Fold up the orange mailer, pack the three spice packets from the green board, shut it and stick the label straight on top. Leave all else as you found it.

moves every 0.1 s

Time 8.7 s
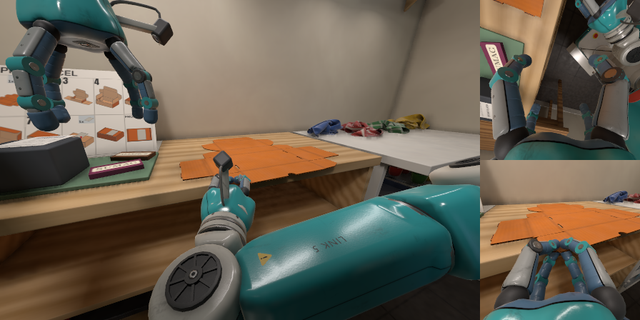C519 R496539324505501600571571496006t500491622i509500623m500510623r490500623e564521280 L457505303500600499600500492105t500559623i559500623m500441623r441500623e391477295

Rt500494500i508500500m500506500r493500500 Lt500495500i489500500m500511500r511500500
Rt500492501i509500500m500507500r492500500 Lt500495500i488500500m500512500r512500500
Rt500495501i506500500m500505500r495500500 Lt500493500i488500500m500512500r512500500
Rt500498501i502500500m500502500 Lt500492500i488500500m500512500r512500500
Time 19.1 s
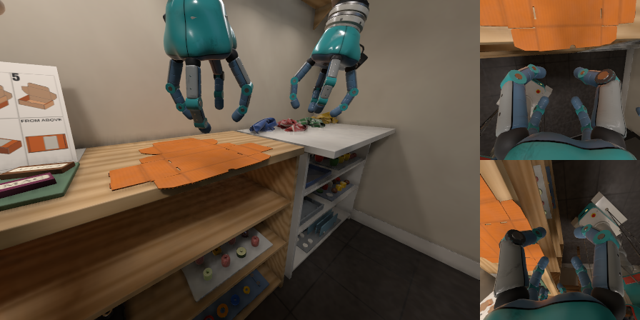C519 R538501336480598502475497403060t500464623i537500623m500537623r464500623e602461286 L490505315503593537516463591059t500536623i536500623m500464623r464500623e417464305

B495484411
B495481412
B495478416
B494475419
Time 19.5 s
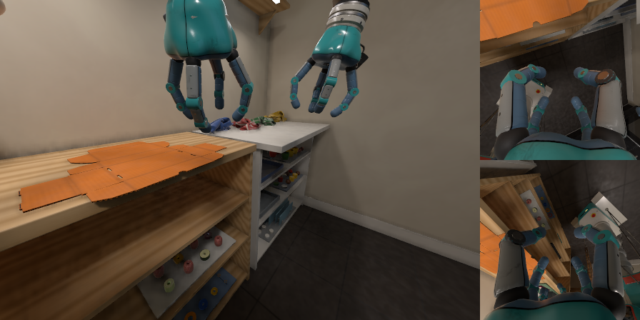C519 R538501336479598502475497403060t500464623i537500623m500537623r464500623e602461286 L490505315503593537516463591059t500536623i536500623m500464623r464500623e417464305

B494472424
B495469428
R501499500 L501499500 B495466435
B495463449
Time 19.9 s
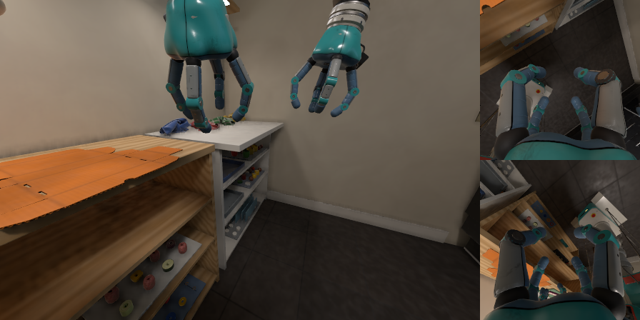C519 R538501336479598502475497403060t500464623i537500623m500537623r464500623e602461286 L490505315503593537517463591059t500536623i536500623m500464623r464500623e417464305

R498498499 B495461457
B496459466
L500499500 B496457476
B496456490
